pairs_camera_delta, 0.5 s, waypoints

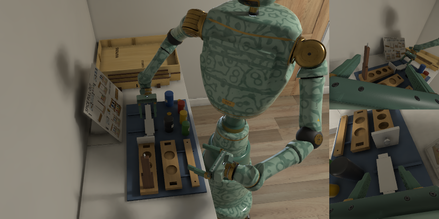R -92 35 1622, 10 100 -2, -99 10 -6, 68. L 132 185 1121, -83 -28 48, 55 -59 59, 110. Base. Camera 1250, -3 -71 -70

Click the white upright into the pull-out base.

R: position x=+5 y=+54 z=+39 rotation rx=+0.3 ry=+0.9 rz=+0.2 | L: position x=+0 y=+0 z=+0
